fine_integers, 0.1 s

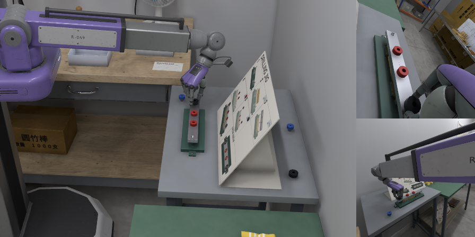R 654 -19 905, 1 -1 -100, -76 -65 0, 5, tips 14 29 122, 15 66 123, 7 32 70, -8 29 65, -17 31 57. Base. Camera 510 -1499 1844, 5 82 -57, 100 -5 1
65448,-1864,90452,28557,-13042,191,509,1409,2891,12172,1520,6600,12270,694,3201,7045,-781,2858,6491,-1676,3095,5657,0,0,0

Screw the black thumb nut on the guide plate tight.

65482,-1932,90458,28256,-13654,46,0,1788,4697,11557,1807,4680,11789,686,3171,7083,-799,2884,6373,-1610,3054,5786,4,0,0
